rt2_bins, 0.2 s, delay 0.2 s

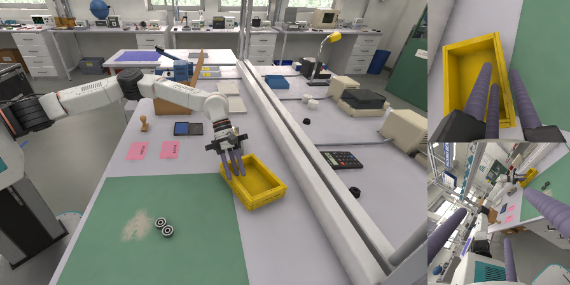R 400 -43 330, 25 97 -7, 96 -26 -12, 116. L 752 596 67, 61 -25 -75, -38 -92 0, 39. Camera 1031 142 576, -52 62 -58, 76 65 2

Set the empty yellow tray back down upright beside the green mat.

0 128 128 128 128 128 128 0 108 137 153 128 128 128 168
